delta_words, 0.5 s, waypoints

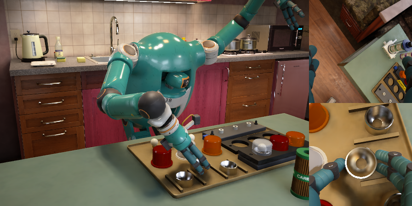R 127 390 742, 57 80 20, 33 0 -95, 45, tips 0 -32 146, 12 30 147, -12 31 147. L 657 -13 1352, 47 78 -42, -25 -34 -91, 126, tips 0 75 145, 12 -74 147, -12 -74 147. Base. Camera 418, 0 27 96, 100 -1 0

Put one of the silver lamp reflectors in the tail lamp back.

R right 3 up 23 away 4 tipaway 0 close 17t500513496i500492498m500490498 L right 0 tipaway 0 B500500500
